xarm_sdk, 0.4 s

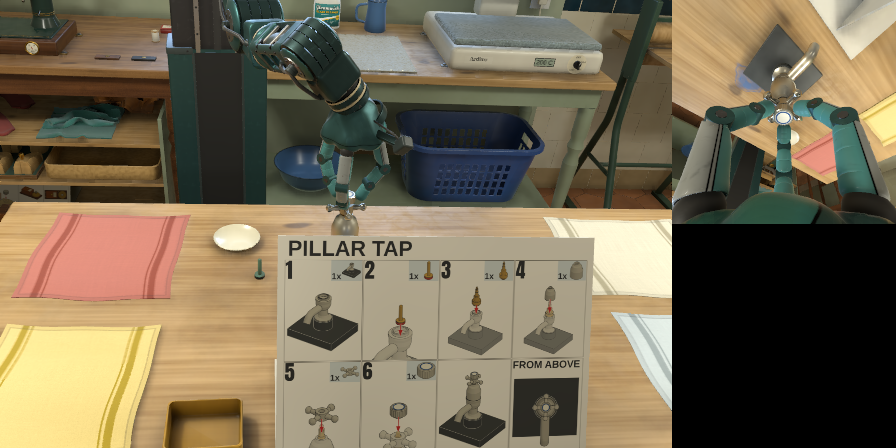R 578 177 217, 0 -1 -100, 12 -99 1, 27, tips 0 -22 151, 19 11 151, -18 10 152. Base. Camera 1394 -32 716, -81 19 -55, 19 98 7
arm.set_servo_cartesian([578.4, 177.0, 216.7, 179.5, 0.1, 6.6])
arm.set_gripper_position(153)
arm.move_thumb(0.0, -22.1, 151.2)
arm.move_index(18.8, 10.8, 151.5)
arm.move_middle(-18.2, 10.5, 151.8)
base.move(0.0, 0.0, 0.0)

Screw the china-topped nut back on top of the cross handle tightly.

arm.set_servo_cartesian([578.8, 178.2, 217.4, 180.2, 0.0, 34.1])
arm.set_gripper_position(117)
arm.move_thumb(0.0, -18.6, 151.9)
arm.move_index(16.0, 10.0, 152.6)
arm.move_middle(-15.4, 8.6, 152.9)
base.move(-0.1, 0.0, 0.0)
